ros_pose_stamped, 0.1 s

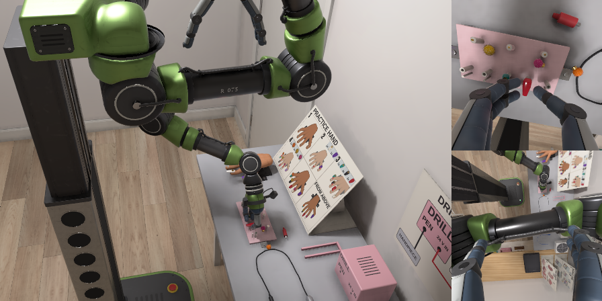R 276 -198 1628, 0 0 -100, 100 0 0, 126, tips 0 -75 146, 12 74 147, -12 74 147. L 439 -20 830, -1 4 -100, 10 -99 -4, 20, tips 0 19 146, 12 -18 147, -12 -18 147. Base. Camera 88 -982 2021, 19 74 -65, 98 -22 3
right_pose: {position: {x: 0.2764, y: -0.1983, z: 1.6279}, orientation: {x: -0.707, y: -0.707, z: 0.001, w: 0.001}}
right_gripper: {position: 0.1261}
right_thumb: {thumb_x: 0.0000, thumb_y: -0.0748, thumb_z: 0.1456}
right_index: {index_x: 0.0115, index_y: 0.0736, index_z: 0.1467}
right_middle: {middle_x: -0.0115, middle_y: 0.0736, middle_z: 0.1467}
left_pose: {position: {x: 0.4386, y: -0.0199, z: 0.8298}, orientation: {x: -0.998, y: -0.051, z: 0.003, w: 0.022}}
left_gripper: {position: 0.0197}
left_thumb: {thumb_x: 0.0000, thumb_y: 0.0191, thumb_z: 0.1457}
left_index: {index_x: 0.0115, index_y: -0.0178, index_z: 0.1470}
left_middle: {middle_x: -0.0115, middle_y: -0.0177, middle_z: 0.1466}
base: {forward: 0.0000, left: 0.0000, turn_left: 0.000}

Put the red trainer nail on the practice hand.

right_pose: {position: {x: 0.2765, y: -0.1983, z: 1.6278}, orientation: {x: -0.707, y: -0.707, z: 0.001, w: 0.001}}
left_pose: {position: {x: 0.4382, y: -0.0197, z: 0.8201}, orientation: {x: -0.998, y: -0.051, z: 0.003, w: 0.021}}
left_gripper: {position: 0.0202}
left_thumb: {thumb_x: 0.0000, thumb_y: 0.0192, thumb_z: 0.1456}
left_index: {index_x: 0.0115, index_y: -0.0180, index_z: 0.1472}
left_middle: {middle_x: -0.0115, middle_y: -0.0178, middle_z: 0.1466}
base: {forward: 0.0000, left: -0.0001, turn_left: 0.000}
